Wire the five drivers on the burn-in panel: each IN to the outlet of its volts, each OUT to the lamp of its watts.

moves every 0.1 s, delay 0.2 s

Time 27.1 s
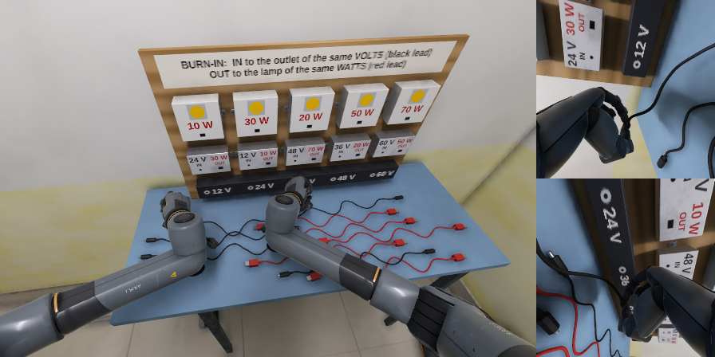C546 R533643368563571531475481595001t516533607i525556610m506545565r487542557e581610271 L432643347433571519492519402002t517467607i525443609m506455564r487458558e393599257

R502489465499481500500 L533514483500518499500i499508496
R494491465499481501500 L531513495499518499500t502494498
R486493467499482501500e526489483 L526510508499517499500i499509495
R475493476499482500500 L518505520500517499500
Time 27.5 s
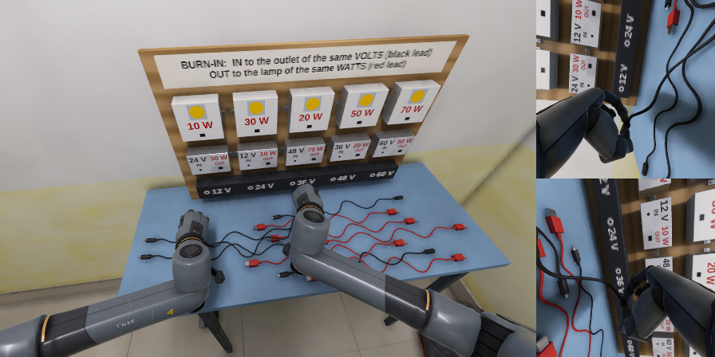C546 R534637354551572547449481584001t516533607i525556610m506545563r486543557e597607260 L446649339440572536467519408001t516467607i525443609m506455564r486458557e392599254

R465492487499482500500 L509502526500518499500
R459489498499481500500 L502499528499518499500t502493497
R458487507499481500500 L498497527499518499500e488478512
R458487514499481501500 L497497526500518499500e489478510
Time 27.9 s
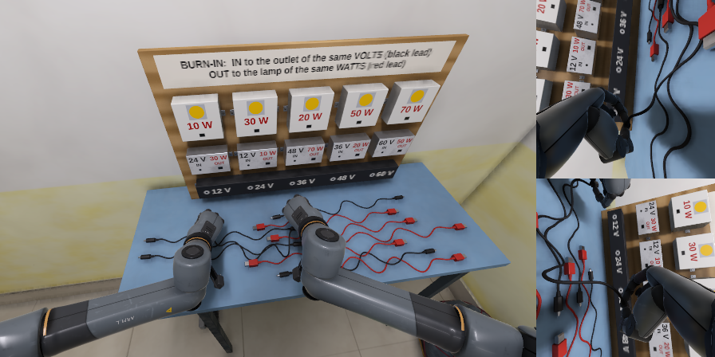C546 R521634346537572559428482567001t516533607i525556610m506545563r486543557e600604261 L454651348452572550444519419001t517467607i525443609m506455564r486458557e390594258

R459487521499482501500 L496497524500518499500
R459486528500481501500 L495497521500518499500
R461486532500481501500 L495497519500518499500
R467488534499481501500 L495498516500517499500
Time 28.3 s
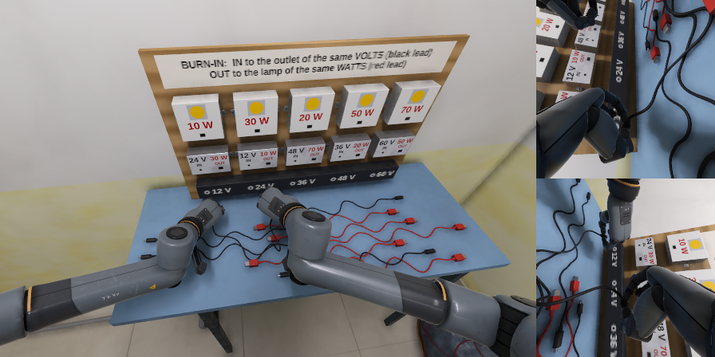C546 R503628353519573566412482545001t516533607i525556610m506545563r486543557e595600274 L454650358467573560425518436001t517467607i525443609m506455564r486458557e386586262

R475490535499481501500 L495498513500517499500
R484493532499481501500 L496499509499518499500
R492496526499482501500 L497499505499517499500
R498497515499489501500 L498499502500510500500
